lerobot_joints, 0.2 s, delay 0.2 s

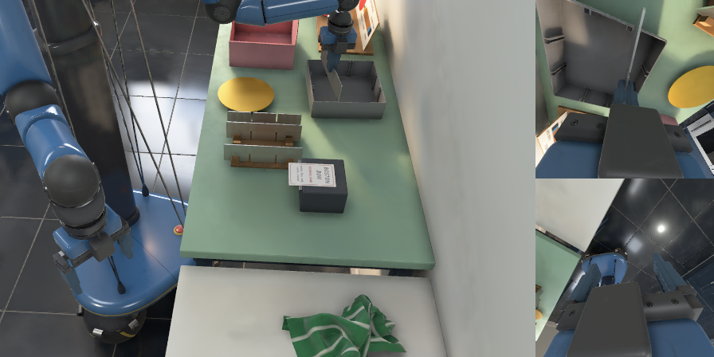R joints 15 26 86 0 -112 -15, 562 -342 209, 0 0 -100, 0 -100 0, 94. L joints 46 14 88 -3 -104 -82, 379 538 128, -5 2 -100, -58 -81 1, 2. Torso joints 845. Base. Camera 1092 -522 980, -45 51 -73, 72 70 5
{"right_j1.pos": 14.8, "right_j2.pos": 25.6, "right_j3.pos": 86.3, "right_j4.pos": 0.0, "right_j5.pos": -111.9, "right_j6.pos": -14.8, "right_grip.pos": 100, "left_j1.pos": 45.8, "left_j2.pos": 14.3, "left_j3.pos": 88.5, "left_j4.pos": -2.9, "left_j5.pos": -103.9, "left_j6.pos": -82.0, "left_grip.pos": 2, "t1.pos": 845.0, "forward.pos": 0.0, "left.pos": 0.0, "turn_left.pos": 0.0}

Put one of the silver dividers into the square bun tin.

{"right_j1.pos": 14.8, "right_j2.pos": 25.6, "right_j3.pos": 86.2, "right_j4.pos": 0.0, "right_j5.pos": -111.9, "right_j6.pos": -14.8, "right_grip.pos": 100, "left_j1.pos": 48.2, "left_j2.pos": 17.3, "left_j3.pos": 83.3, "left_j4.pos": -3.7, "left_j5.pos": -100.8, "left_j6.pos": -92.5, "left_grip.pos": 0, "t1.pos": 845.0, "forward.pos": -0.1, "left.pos": -0.1, "turn_left.pos": 0.0}
